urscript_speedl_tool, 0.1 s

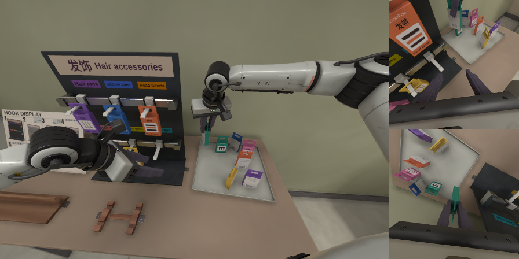R 48 345 445, -5 94 34, -98 2 -20, 19. L -149 379 278, 39 81 44, 75 0 -66, 74. Base. Head -18 38. Camera 578, 0 62 79, 100 0 0

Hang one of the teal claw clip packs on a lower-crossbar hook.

speedl(in_tool([0.067, 0.059, -0.047, -0.50, -0.05, -1.38]), a=5) # right
rq_move(226) # right
speedl(in_tool([0.191, 0.225, -0.068, -0.70, -0.06, 1.02]), a=5) # left
rq_move(108) # left
set_base([0.000, 0.000, 0.00])
set_head([0.00, 0.00])
